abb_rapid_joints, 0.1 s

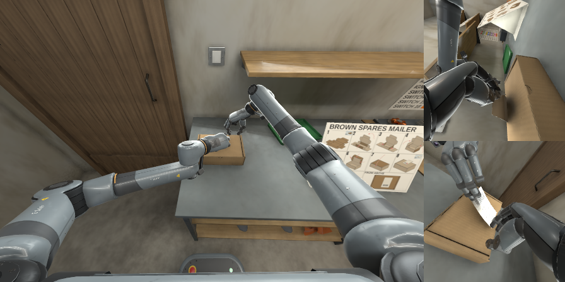R joints 58 26 -28 52 82 -84 -61, 676 -124 913, -8 4 -100, 12 99 3, 30, tips 16 24 124, 26 70 125, 6 70 125, -13 40 67. L joints 40 43 -69 105 -10 -23 23, 585 -54 931, 74 -15 -66, -11 94 -33, 0, tips 18 -42 123, 24 -52 124, 6 -49 123, -14 -43 57. Torso joints 670. Base. Head -1 47. Camera 130 -1 1425, 69 -1 -73, -1 -100 0
T_ROB_R: MoveAbsJ [58.2,25.7,-27.8,52.0,81.5,-84.4,-60.8], vmax, fine, tool0;
T_ROB_R: g_MoveTo 29.7;
T_ROB_R: Set_thumb [16.5,23.8,123.8];
T_ROB_R: Set_index [25.6,70.3,124.8];
T_ROB_R: Set_middle [5.6,69.6,124.6];
T_ROB_R: Set_ring [-13.1,40.1,66.5];
T_ROB_L: MoveAbsJ [40.3,42.9,-68.5,105.4,-9.6,-23.2,22.7], vmax, fine, tool0;
T_ROB_L: g_MoveTo 0.0;
T_ROB_L: Set_thumb [18.0,-41.6,122.9];
T_ROB_L: Set_index [23.9,-51.8,124.5];
T_ROB_L: Set_middle [5.6,-49.3,123.2];
T_ROB_L: Set_ring [-13.6,-43.1,56.7];
Set_torso [670.2];
Set_base [0.0,0.0,0.0];
Set_head [-0.5,46.7];

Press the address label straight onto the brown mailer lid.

T_ROB_R: MoveAbsJ [59.9,23.0,-28.7,49.2,80.7,-82.9,-60.6], vmax, fine, tool0;
T_ROB_R: g_MoveTo 29.9;
T_ROB_R: Set_thumb [16.4,23.9,123.8];
T_ROB_R: Set_index [25.7,70.3,124.8];
T_ROB_R: Set_middle [5.6,70.0,124.8];
T_ROB_R: Set_ring [-13.2,39.9,65.8];
T_ROB_L: MoveAbsJ [40.5,43.4,-69.6,106.1,-8.1,-23.8,23.1], vmax, fine, tool0;
T_ROB_L: Set_thumb [21.0,-54.4,117.8];
T_ROB_L: Set_index [22.9,-41.9,120.4];
T_ROB_L: Set_middle [5.6,-46.7,121.9];
T_ROB_L: Set_ring [-13.3,-42.3,57.5];
Set_head [-0.6,46.7];
